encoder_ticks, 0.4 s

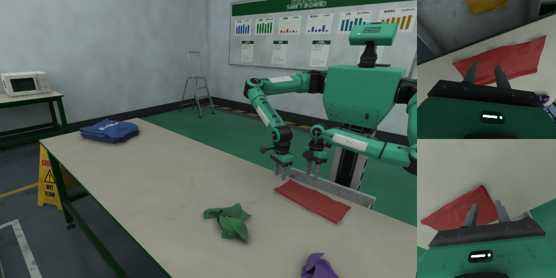R joints 88 31 -111 91 91 -66 -94, 606 -140 876, -3 5 -100, -45 -89 -3, 41. L joints 61 13 -83 103 50 -100 56, 500 -32 879, 20 8 -98, 47 87 16, 41. Torso joints 686. Base. Camera 1563 296 1459, -67 -64 -37, -69 72 0
3051,2399,781,3081,3084,1299,984,41,2739,2195,1104,3218,2619,915,2687,41,686,0,0,2048

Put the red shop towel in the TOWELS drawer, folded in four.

3019,2388,797,3031,3098,1309,798,41,2710,2096,1133,3088,2614,900,2799,41,686,0,0,2048
